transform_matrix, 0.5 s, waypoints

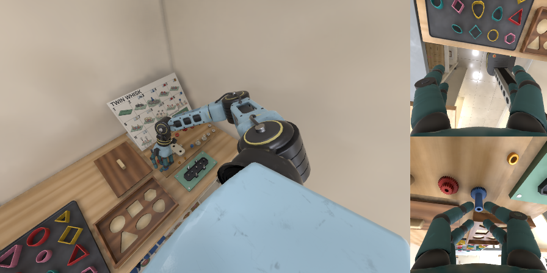R 458 -220 57, -3 42 -91, -100 -6 0, 16, tips 19 -15 131, 19 17 131, -19 16 131, -19 -17 131. L 328 364 288, 0 0 -100, 0 -100 0, 112, tips 19 66 131, 19 -66 131, -19 -66 131, -19 66 131. Base. Head -56 51. Camera 96 -63 689, 35 -53 -77, -83 -56 0
right matrix: 0.053 -0.998 -0.027 0.458 -0.904 -0.059 0.423 -0.220 -0.424 0.002 -0.906 0.057; gripper: 0.016; thumb: 0.019 -0.015 0.131; index: 0.019 0.017 0.131; middle: -0.019 0.016 0.131; ring: -0.019 -0.017 0.131
left matrix: 1.000 -0.001 -0.002 0.328 -0.001 -1.000 -0.001 0.364 -0.002 0.001 -1.000 0.288; gripper: 0.112; thumb: 0.019 0.066 0.131; index: 0.019 -0.066 0.131; middle: -0.019 -0.066 0.131; ring: -0.019 0.066 0.131
base: 0.000 0.000 0.000
head: -0.982 0.882

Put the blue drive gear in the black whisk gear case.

right matrix: 0.056 -0.998 -0.030 0.458 -0.907 -0.064 0.415 -0.221 -0.417 0.004 -0.909 0.058; gripper: 0.014; thumb: 0.019 -0.014 0.131; index: 0.019 0.016 0.131; middle: -0.019 0.007 0.131; ring: -0.019 -0.009 0.132
left matrix: 1.000 -0.001 -0.001 0.328 -0.001 -1.000 -0.001 0.364 -0.001 0.001 -1.000 0.288
base: 0.000 0.000 -0.001
